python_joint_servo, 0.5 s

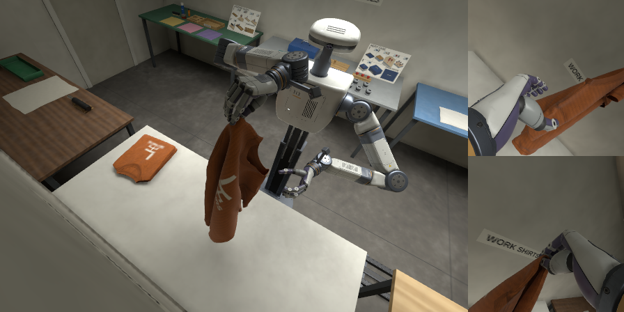R joints 124 15 -87 82 -139 96 -104, 658 -70 827, 62 -25 -74, 69 -28 67, 0, tips 17 41 124, 22 52 126, 4 47 125, -12 47 122, -28 49 110. L joints 28 53 -59 137 146 55 -9, 501 96 485, 59 -81 1, -81 -59 0, 70, tips 15 -4 124, 21 -90 126, 4 -89 125, -12 -90 121, -28 -92 108. Torso joints 923. Base. Camera 1016 132 1183, -56 -30 -77, -54 84 7
right.servo_j([2.157, 0.258, -1.519, 1.424, -2.425, 1.683, -1.812])
right.gripper.move(0.000)
right.move_thumb(0.017, 0.041, 0.124)
right.move_index(0.022, 0.052, 0.126)
right.move_middle(0.004, 0.047, 0.125)
right.move_ring(-0.012, 0.047, 0.122)
right.move_little(-0.028, 0.049, 0.110)
left.servo_j([0.494, 0.926, -1.031, 2.387, 2.550, 0.952, -0.165])
left.gripper.move(0.070)
left.move_thumb(0.015, -0.004, 0.124)
left.move_index(0.021, -0.090, 0.126)
left.move_middle(0.004, -0.089, 0.125)
left.move_ring(-0.012, -0.090, 0.121)
left.move_little(-0.028, -0.092, 0.108)
torso.move(0.923)
base.move(0.000, 0.000, 0.000)

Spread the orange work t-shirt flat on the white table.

right.servo_j([2.157, 0.258, -1.519, 1.425, -2.425, 1.684, -1.812])
right.move_thumb(0.021, 0.079, 0.102)
right.move_index(0.019, 0.028, 0.114)
right.move_middle(0.005, 0.037, 0.119)
right.move_ring(-0.012, 0.048, 0.122)
left.move_thumb(0.015, -0.004, 0.125)
left.move_index(0.021, -0.090, 0.125)
left.move_little(-0.028, -0.092, 0.109)
